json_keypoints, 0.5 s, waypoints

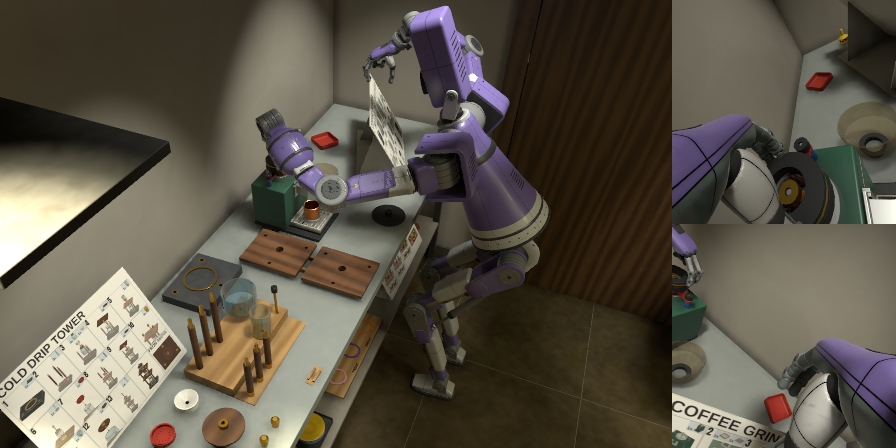R 422 -251 384, 0 0 -100, 99 15 0, 61, tips 15 9 125, 24 84 125, 7 85 126, -10 41 66. L 623 151 234, 0 0 -100, -49 87 0, 77, tips 15 2 126, 24 -90 125, 6 -91 126, -10 -43 55. Base. Camera -196 1593 1313, 30 -71 -64, -92 -40 1
{"right": {"points": [422.4, -250.3, 503.7, 382.5, -256.9, 383.7, 462.5, -244.5, 383.7], "thumb": [15.1, 8.5, 124.7], "index": [24.0, 84.1, 125.5], "middle": [6.7, 84.9, 125.6], "ring": [-9.8, 40.5, 65.8]}, "left": {"points": [623.0, 151.5, 354.3, 599.4, 193.9, 234.2, 646.6, 108.8, 234.3], "thumb": [14.8, 2.1, 125.5], "index": [23.8, -89.8, 125.4], "middle": [6.2, -90.6, 125.6], "ring": [-9.9, -42.8, 55.4]}, "base": [0.0, 0.0, 0.000]}

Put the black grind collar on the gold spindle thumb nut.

{"right": {"points": [422.2, -249.9, 503.9, 382.3, -256.5, 383.9, 462.2, -244.1, 383.9], "thumb": [15.1, 8.4, 124.7], "index": [23.9, 84.5, 125.5], "ring": [-9.8, 40.8, 64.9]}, "left": {"points": [623.1, 152.6, 353.9, 632.9, 192.8, 234.0, 613.3, 113.2, 233.7], "thumb": [14.7, -19.3, 126.4], "index": [22.3, -71.8, 124.7], "middle": [6.9, -76.4, 123.6], "ring": [-9.9, -42.9, 55.3]}, "base": [0.4, 0.3, 0.000]}
